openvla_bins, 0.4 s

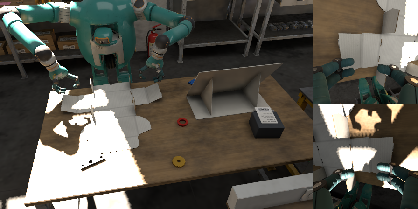R -450 -77 1300, 30 68 67, -93 35 7, 46, tips 0 -33 130, 12 31 131, -12 31 130. L -42 -132 1361, -29 76 59, -94 -10 -34, 47, tips 0 33 129, 12 -31 130, -12 -31 130. Base. Camera 902, 0 -75 -66

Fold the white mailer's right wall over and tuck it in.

128 124 124 128 128 128 93 128 128 128 128 128 128 128 128 128 128 124 124 128 128 128 95 128 128 128 128 128 128 128 128 128 128 128 128
